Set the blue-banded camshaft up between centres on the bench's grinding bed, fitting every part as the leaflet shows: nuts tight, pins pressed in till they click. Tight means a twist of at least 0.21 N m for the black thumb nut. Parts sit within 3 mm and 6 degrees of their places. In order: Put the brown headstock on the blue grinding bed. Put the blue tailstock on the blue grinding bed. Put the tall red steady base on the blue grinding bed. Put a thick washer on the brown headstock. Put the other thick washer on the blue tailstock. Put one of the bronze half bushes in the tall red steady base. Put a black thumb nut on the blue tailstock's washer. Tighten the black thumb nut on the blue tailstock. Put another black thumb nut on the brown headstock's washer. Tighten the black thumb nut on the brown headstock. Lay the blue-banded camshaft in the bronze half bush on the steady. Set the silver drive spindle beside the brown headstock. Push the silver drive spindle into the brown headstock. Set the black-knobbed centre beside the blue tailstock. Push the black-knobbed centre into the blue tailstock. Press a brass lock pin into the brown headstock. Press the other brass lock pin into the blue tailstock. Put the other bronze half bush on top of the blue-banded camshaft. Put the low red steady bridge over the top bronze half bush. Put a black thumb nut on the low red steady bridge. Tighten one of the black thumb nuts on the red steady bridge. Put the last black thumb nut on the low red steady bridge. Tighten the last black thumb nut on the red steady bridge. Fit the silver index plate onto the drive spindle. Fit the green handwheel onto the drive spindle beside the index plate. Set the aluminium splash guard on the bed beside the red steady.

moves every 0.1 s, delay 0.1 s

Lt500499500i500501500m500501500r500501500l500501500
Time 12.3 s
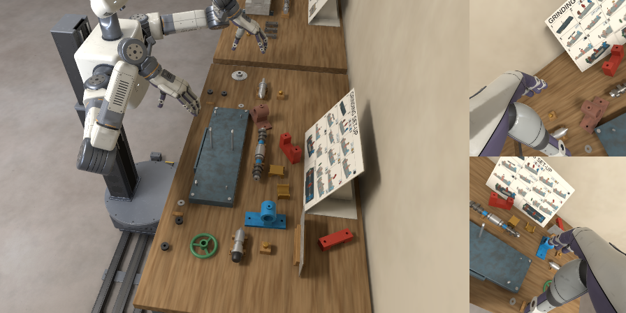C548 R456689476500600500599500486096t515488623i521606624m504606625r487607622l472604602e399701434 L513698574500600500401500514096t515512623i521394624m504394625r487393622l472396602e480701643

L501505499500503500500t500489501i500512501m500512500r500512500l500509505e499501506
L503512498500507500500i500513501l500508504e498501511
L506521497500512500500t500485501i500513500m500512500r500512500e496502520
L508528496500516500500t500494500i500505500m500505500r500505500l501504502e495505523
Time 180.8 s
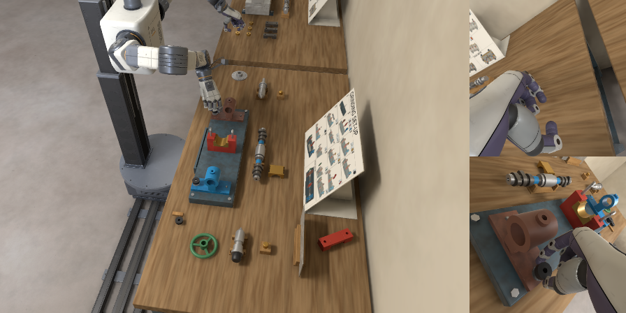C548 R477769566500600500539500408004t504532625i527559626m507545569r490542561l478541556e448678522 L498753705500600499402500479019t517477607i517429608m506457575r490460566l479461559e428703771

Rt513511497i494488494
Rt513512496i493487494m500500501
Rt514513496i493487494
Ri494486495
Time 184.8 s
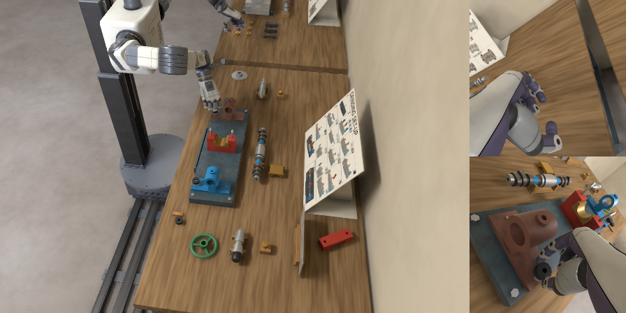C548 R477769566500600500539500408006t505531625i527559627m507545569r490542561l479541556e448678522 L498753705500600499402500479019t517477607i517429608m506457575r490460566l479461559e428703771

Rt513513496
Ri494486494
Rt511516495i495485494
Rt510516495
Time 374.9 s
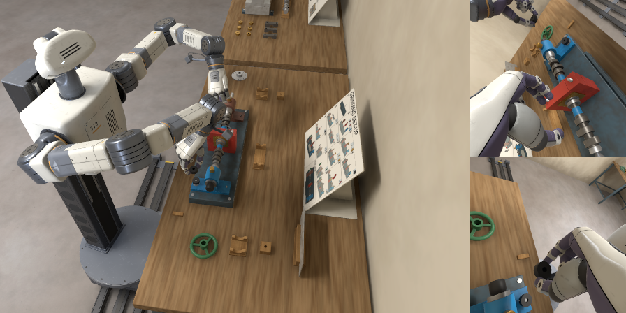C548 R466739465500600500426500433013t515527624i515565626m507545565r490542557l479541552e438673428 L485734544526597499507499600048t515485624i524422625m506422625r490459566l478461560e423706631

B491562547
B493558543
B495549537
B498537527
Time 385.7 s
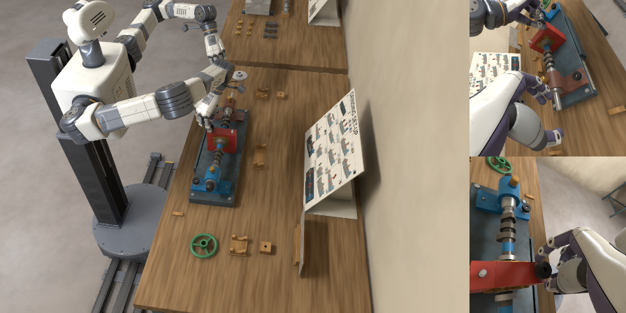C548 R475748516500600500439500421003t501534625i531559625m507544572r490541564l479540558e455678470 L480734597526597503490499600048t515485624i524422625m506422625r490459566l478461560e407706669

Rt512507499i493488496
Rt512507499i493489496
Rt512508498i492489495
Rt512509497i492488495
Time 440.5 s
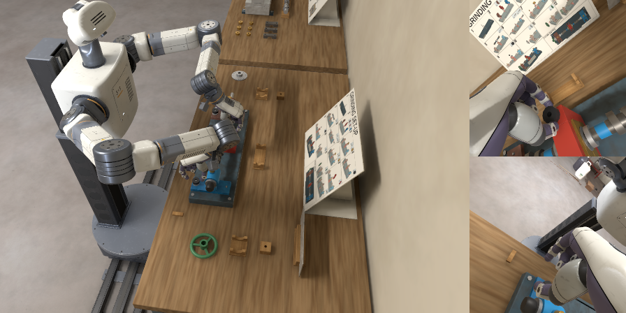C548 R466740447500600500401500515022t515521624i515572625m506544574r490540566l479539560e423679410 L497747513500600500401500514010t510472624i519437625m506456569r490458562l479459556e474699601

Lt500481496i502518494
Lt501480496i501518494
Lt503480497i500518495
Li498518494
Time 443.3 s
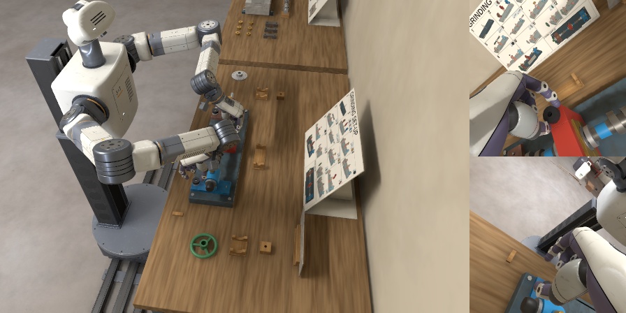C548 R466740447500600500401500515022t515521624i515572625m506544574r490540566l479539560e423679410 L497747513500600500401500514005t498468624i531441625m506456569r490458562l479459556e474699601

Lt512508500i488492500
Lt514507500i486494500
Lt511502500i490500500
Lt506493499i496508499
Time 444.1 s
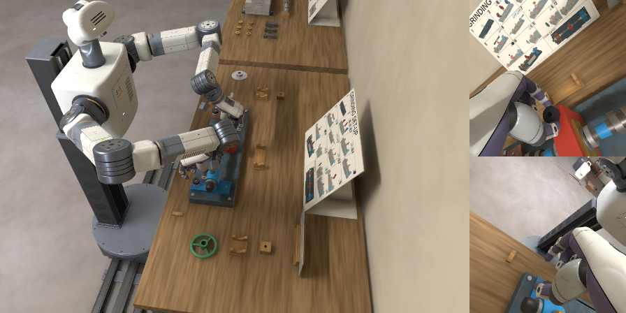C548 R466740447500600500401500515022t515521624i515572625m506544574r490540566l479539560e423679410 L497747513500600500401500514012t514473624i516436625m506456569r490458562l479459556e474699601

Lt498482495i504518494
Lt498481495i504518494
Lt498481496i503518494
Lt499480496i502519494
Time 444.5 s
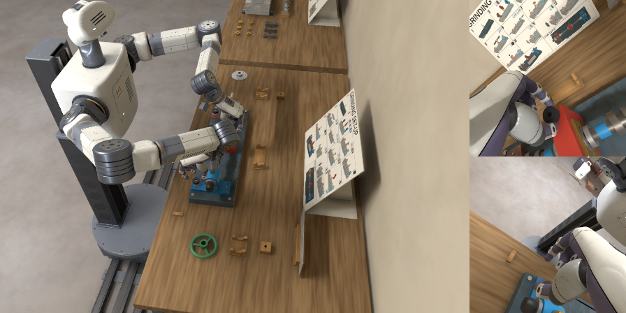C548 R466740447500600500401500515022t515521624i515572625m506544574r490540566l479539560e423679410 L497747513500600500401500514010t510472624i520437625m506456569r490458562l479459556e474699601

Lt501479496i501519494
Li500519494
Lt505480497i497518494
Lt496498500i503501500
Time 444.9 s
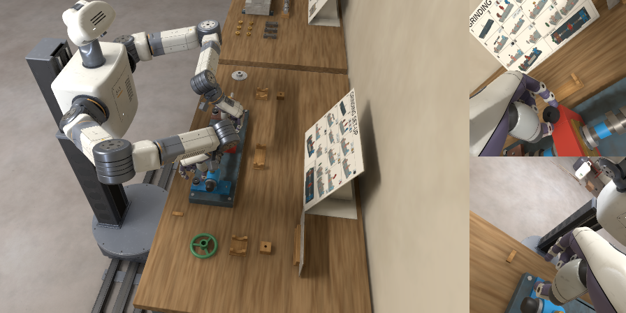C548 R466740447500600500401500515022t515521624i515572625m506544574r490540566l479539560e423679410 L497747513500600500401500514005t503468624i528442625m506456569r490458562l479459556e474699601

Lt495501500i504498500
Lt497502500i503497500
Lt502505500i498495500
Lt509507500i491493500
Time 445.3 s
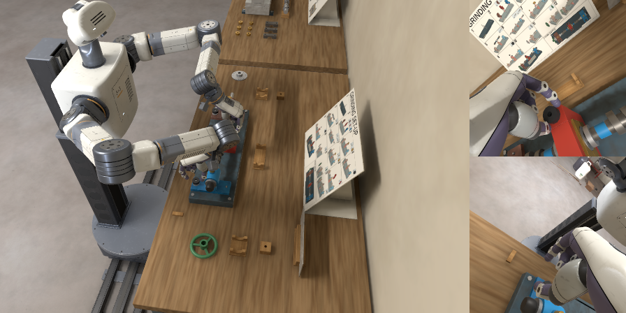C548 R466740447500600500401500515022t515521624i515572625m506544574r490540566l479539560e423679410 L497747513500600500401500514006t498469624i531440625m506456569r490458562l479459556e474699601

Lt514507500i486493500
Lt513504499i488497499
Lt508496499i493504499
Lt504487497i499513497
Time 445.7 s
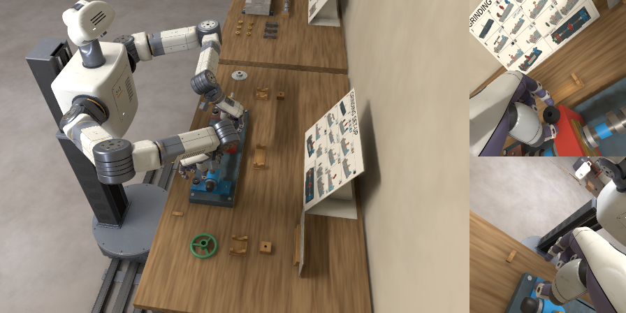C548 R466740447500600500401500515022t515521624i515572625m506544574r490540566l479539560e423679410 L497747513500600500401500514016t513476624i517433625m506456569r490458562l479459556e474699601

Lt502482496i501518496
Lt498483496i502518495
Lt498483496i503518495
Lt498482495i504518494
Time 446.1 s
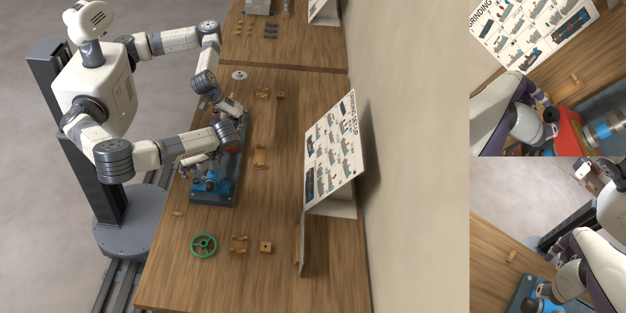C548 R466740447500600500401500515022t515521624i515572625m506544574r490540566l479539560e423679410 L497747513500600500401500514012t512473624i515436625m506456569r490458562l479459556e474699601

Lt499481495i505518494
Lt499480496i504519494
Lt500480496i503519494
Lt502480496i501519494
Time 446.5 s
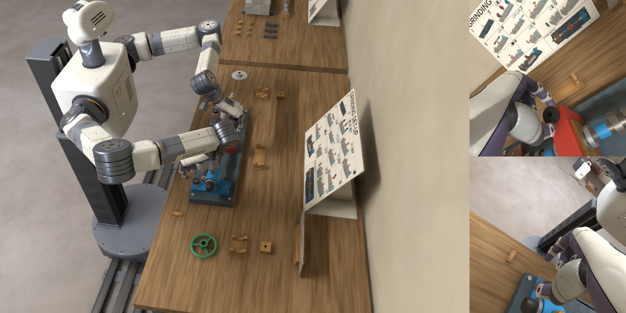C548 R466740447500600500401500515022t515521624i515572625m506544574r490540566l479539560e423679410 L497747513500600500401500514008t506470624i523438626m506456569r490458562l479459556e474699601

Lt503480497
Lt505481497i497518494
Lt498498500i503502500
Lt496501500i504499500
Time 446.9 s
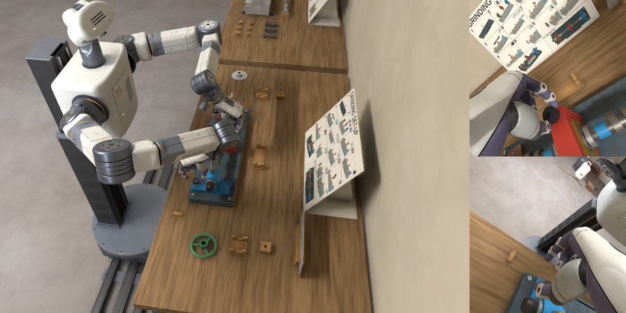C548 R466740447500600500401500515022t515521624i515572625m506544574r490540566l479539560e423679410 L497747513500600500401500514002t500466624i528442625m506456569r490458562l479459556e474699601

Lt497503500i504498499
Lt500505500i500496499
Lt507507500i494493500
Lt513508500i488492500
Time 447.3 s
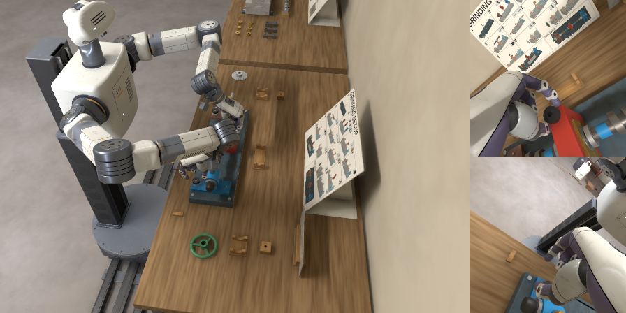C548 R466740447500600500401500515022t515521624i515572625m506544574r490540566l479539560e423679410 L497747513500600500401500514009t500471624i529438625m506456569r490458562l479459556e474699601

Lt514506500i486494500
Lt510500500i491501500
Lt505491498i496510498
Lt503483496i501517496
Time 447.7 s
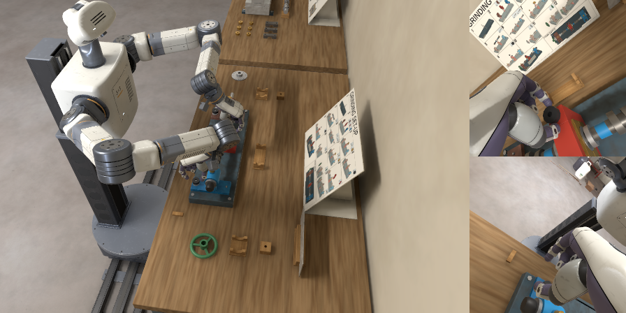C548 R466740447500600500401500515022t515521624i515572625m506544574r490540566l479539560e423679410 L497747513500600500401500514013t514474624i516435625m506456569r490458562l479459556e474699601

Lt498483496i502518495
Li503517495
L500500500t498483496
Lt499483496i504517495
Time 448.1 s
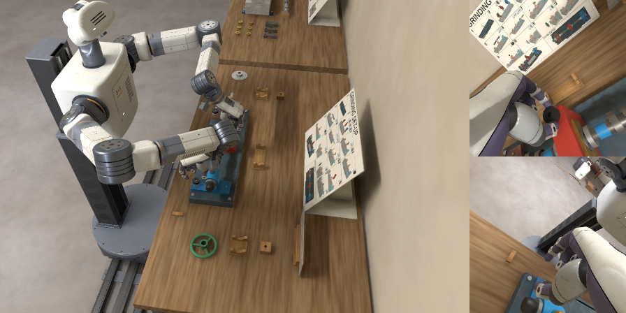C548 R466740447500600500401500515022t515521624i515572625m506544574r490540566l479539560e423679410 L497747513500600500401500514011t511472624i516437625m506456569r490458562l479459556e474699601

Lt499482496
Lt500481496i504518494
Lt500480496
Lt502480496i501518494
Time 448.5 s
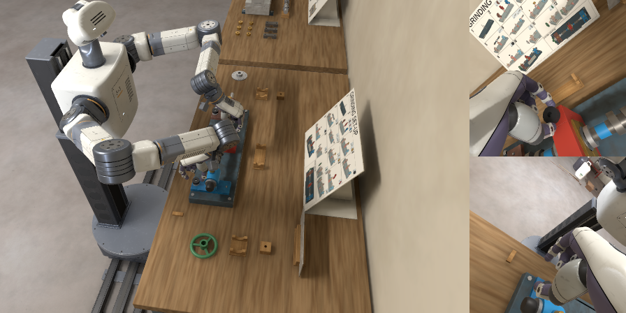C548 R466740447500600500401500515022t515521624i515572625m506544574r490540566l479539560e423679410 L497747513500600500401500514007t505470624i524439625m506456569r490458562l479459556e474699601

Lt504480497i498518495
Lt497497500i503503500
Lt496500500i504500500
Lt496502500i505498500
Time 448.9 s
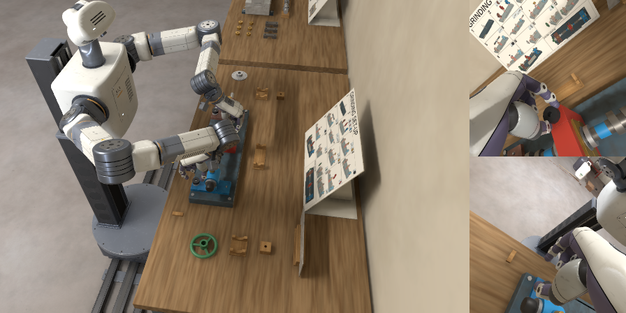C548 R466740447500600500401500515022t515521624i515572625m506544574r490540566l479539560e423679410 L497747513500600500401500514004t500468624i529442626m506456569r490458562l479459556e474699601

Lt498503500i502497500
Lt504506500i496494500
Lt511508500i490493500
Lt514507500i486493500
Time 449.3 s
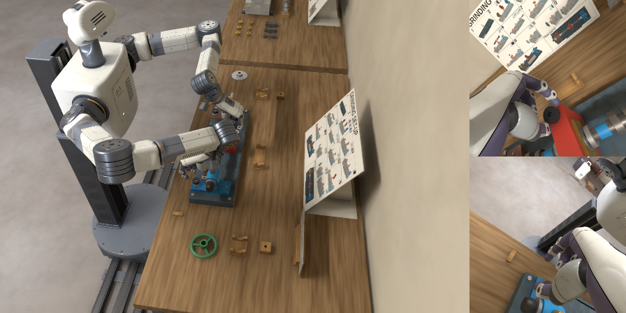C548 R466740447500600500401500515022t515521624i515572625m506544574r490540566l479539560e423679410 L497748513500600500401500514012t503473624i526436626m506456569r490458562l479459556e474699601

Lt512503499i489498499
Lt507494498i494506498
Lt503485497i499515496
Lt502482497i502518496
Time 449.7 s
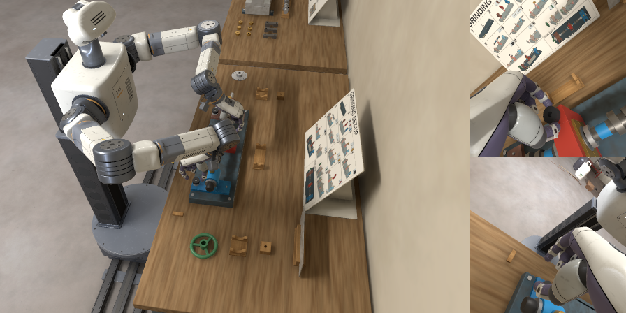C548 R466740447500600500401500515022t515521624i515572625m506544574r490540566l479539560e423679410 L497748513500600500401500514013t514474623i516435625m506456569r490458562l479459556e474699601

Lt498484496i503517495
Lt498484496
L500501500t498483495i504517494
Lt498482495
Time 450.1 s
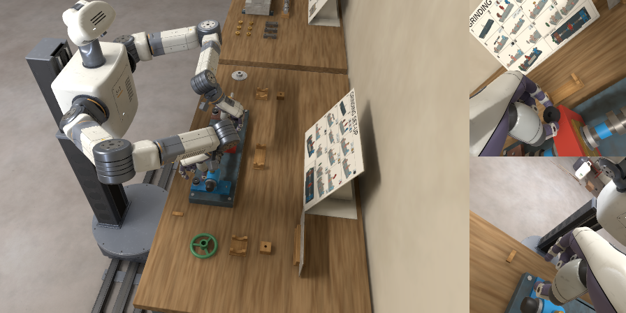C548 R466740447500600500401500515022t515521624i515572625m506544574r490540566l479539560e423679410 L497747513500600500401500514011t511472624i517437625m506456569r490458562l479459556e474699601

Lt499481496i503517494
Lt500480496i502518494
Lt501480497
Lt503480497i500518495
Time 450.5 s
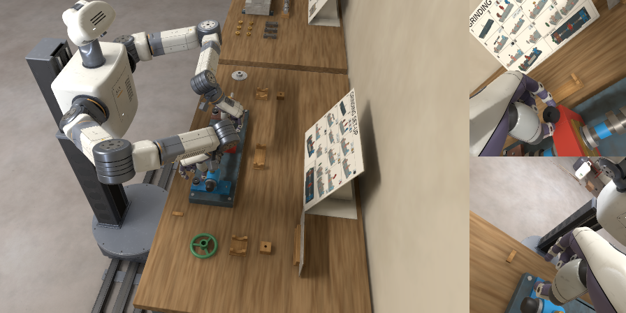C548 R466740447500600500401500515022t515521624i515572625m506544574r490540566l479539560e423679410 L497747513500600500401500514007t505469624i523439625m506456569r490458562l479459556e474699601

Li498518495
Lt497498500i504502500
Lt496501500i505499500
Lt496503500i503497500
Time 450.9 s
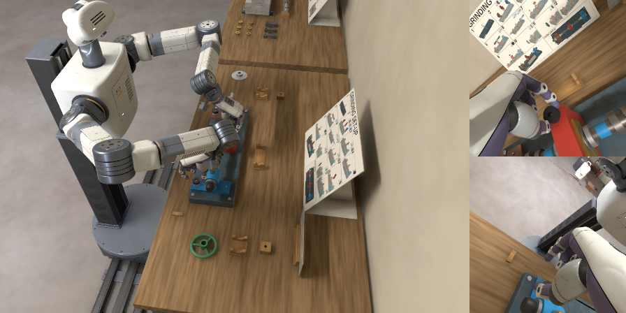C548 R466740447500600500401500515022t515521624i515572625m506544574r490540566l479539560e423679410 L497747513500600500401500514004t500467624i530442626m506456569r490458562l479459556e474699601

Lt501505500i499495500
Lt508508500i492493500
Lt514508500i487493500
Lt514506500i487495500
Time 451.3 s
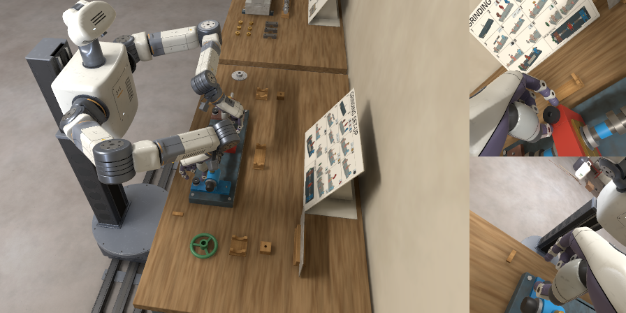C548 R466740447500600500401500515022t515521624i515572625m506544574r490540566l479539560e423679410 L497748513500600500401500514014t506474625i523434626m506456569r490458562l479459556e474699601

Lt509498499i492502499
Lt505488497i498512497
Lt502482496i501518495
Lt498483496i502518495
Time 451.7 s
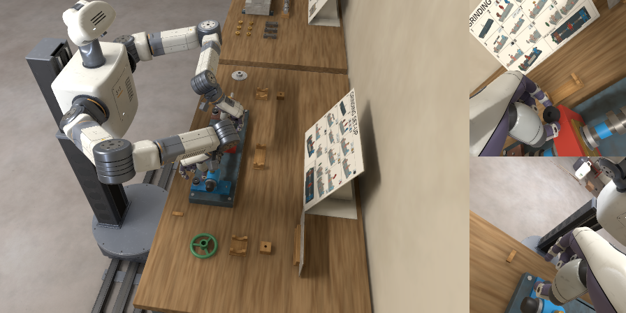C548 R466740447500600500401500515022t515521624i515572625m506544574r490540566l479539560e423679410 L497748513500600500401500514012t514473624i516436625m506456569r490458562l479459556e474699601

Li503517495
Lt498483496
Lt498482495i504517494
Lt498481496i504518494
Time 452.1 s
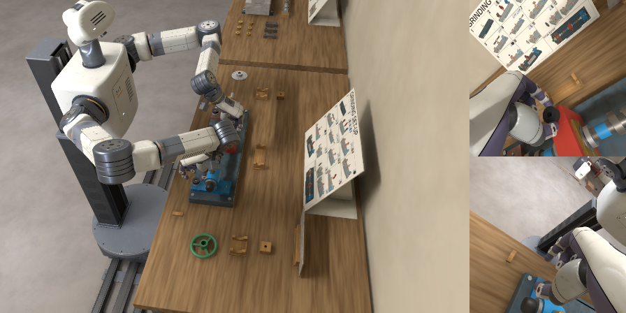C548 R466740447500600500401500515022t515521624i515572625m506544574r490540566l479539560e423679410 L497748513500600500401500514011t511472624i517437625m506456569r490458562l479459556e474699601

Lt499480496i504518494
Lt500480496i503519494
Lt502480496
Lt504480496i497518494
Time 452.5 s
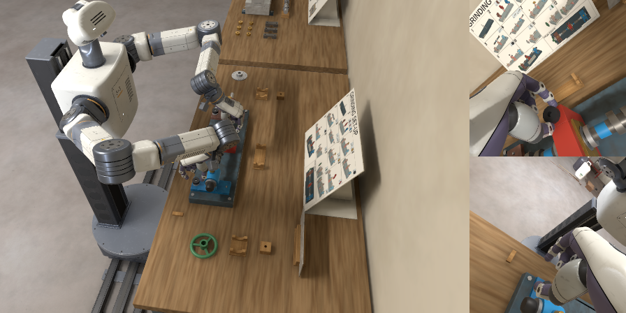C548 R466740447500600500401500515022t515521624i515572625m506544574r490540566l479539560e423679410 L497748513500600500401500514005t503468624i527441625m506456569r490458562l479459556e474699601

Lt497497500i502502500
Lt496500500i504500500
Lt496501500i505499500
Lt499503500i501497500
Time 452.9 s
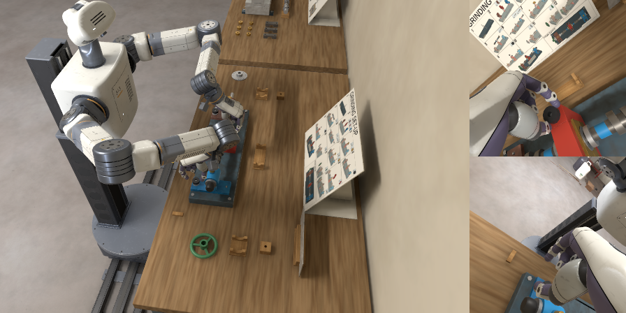C548 R466740447500600500401500515022t515521624i515572625m506544574r490540566l479539560e423679410 L497748513500600500401500514004t499468624i531441625m506456569r490458562l479459556e474699601

Lt505507500i494493500
Lt512508500i488492500
Lt514507500i486494500
Lt511501499i490499499
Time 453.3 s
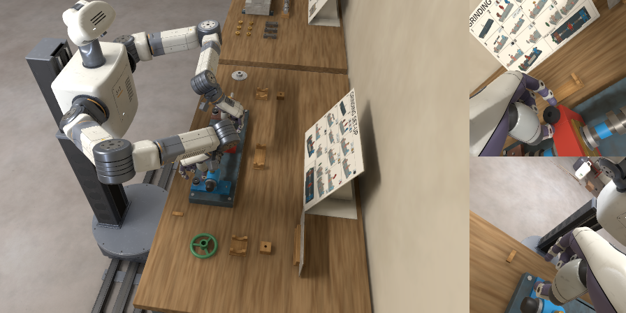C548 R466740447500600500401500515022t515521624i515572625m506544574r490540566l479539560e423679410 L497748513500600500401500514016t509475624i520433626m506456569r490458562l479459556e474699601

Lt506492498i496508498
Lt503484497i500516496
Lt502482497i502518496
Lt499483496i503517495
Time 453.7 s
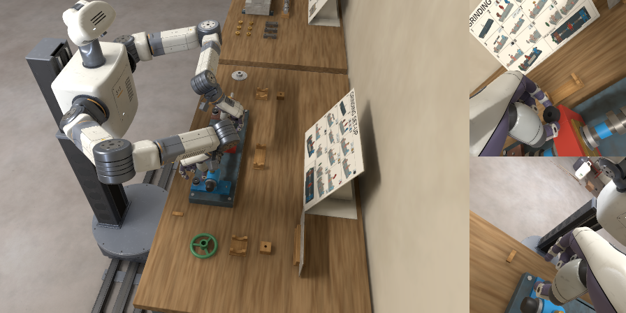C548 R466740447500600500401500515022t515521624i515572625m506544574r490540566l479539560e423679410 L497748513500600500401500514011t514472624i515436625m506456569r490458562l479459556e474699601

Lt498483496
Lt498483495i504517494
Lt498482495i503518494
Lt499481496i503518494
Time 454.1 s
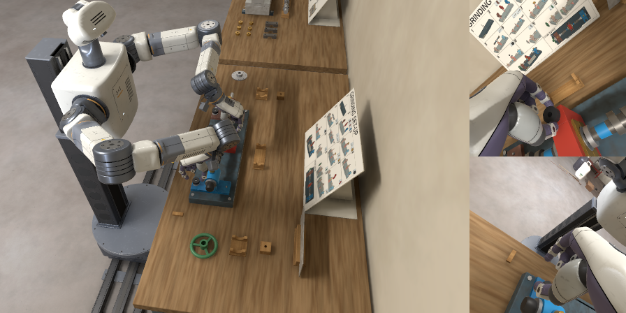C548 R466740447500600500401500515022t515521624i515572625m506544574r490540566l479539560e423679410 L497748513500600500401500514010t510472624i519437625m506456569r490458562l479459556e474699601

Lt500480496i502518494
Lt501480496i501519494
Lt503480496i500519494
Lt505480497
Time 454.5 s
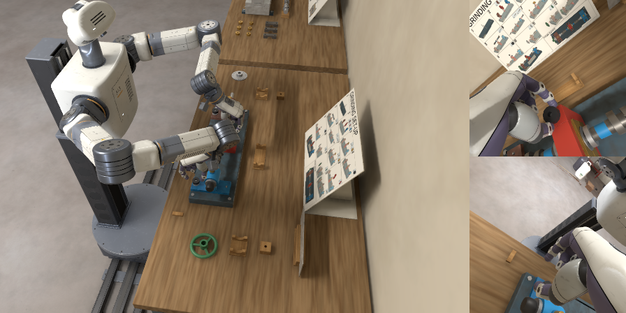C548 R466740447500600500401500515022t515521624i515572625m506544574r490540566l479539560e423679410 L497747513500600500401500514005t503468624i526441626m506456569r490458562l479459556e474699601

Lt496498500i503502499
Lt495501500i503498500
Lt497503500i502497500
Lt503506500i498494500
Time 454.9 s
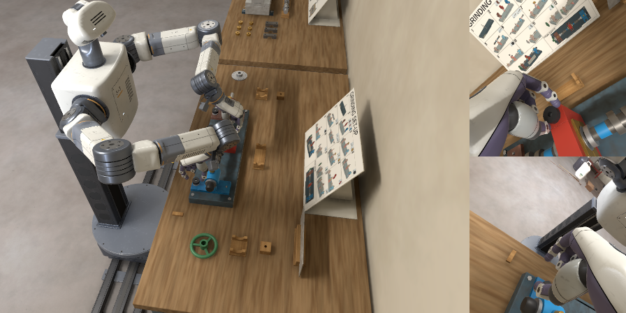C548 R466740447500600500401500515022t515521624i515572625m506544574r490540566l479539560e423679410 L497748513500600500401500514005t497468624i531441625m506456569r490458562l479459556e474699601

Lt510508500i491492500
Lt515508500i487493500
Lt513504500i488497500
Lt508496499i493504499
